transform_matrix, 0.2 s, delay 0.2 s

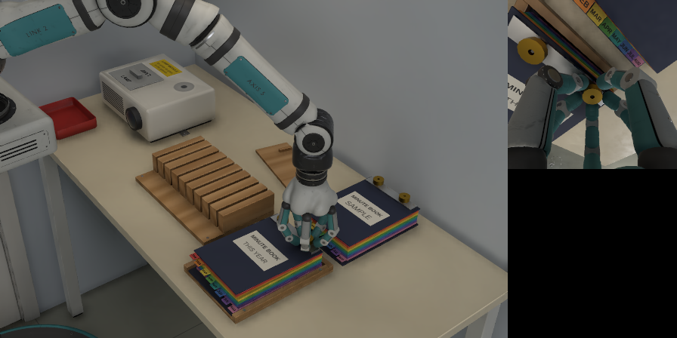R 500 -467 820, 0 -1 -100, -26 -97 1, 26, tips 0 -21 145, 21 -7 145, 13 17 145, -12 17 145, -20 -6 145. Base. Camera -312 -1234 1756, 54 62 -57, 76 -65 1
matrix: 0.967 -0.256 -0.003 0.500 -0.256 -0.967 -0.005 -0.467 -0.001 0.006 -1.000 0.820; gripper: 0.026; thumb: 0.000 -0.021 0.145; index: 0.021 -0.007 0.145; middle: 0.013 0.017 0.145; ring: -0.012 0.017 0.145; little: -0.020 -0.006 0.145
base: 0.000 0.000 0.000

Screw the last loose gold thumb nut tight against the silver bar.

matrix: 0.967 -0.257 -0.003 0.500 -0.257 -0.967 -0.005 -0.467 -0.001 0.006 -1.000 0.833; gripper: 0.027; thumb: 0.000 -0.022 0.145; index: 0.022 -0.006 0.145; ring: -0.013 0.017 0.145; little: -0.021 -0.006 0.145
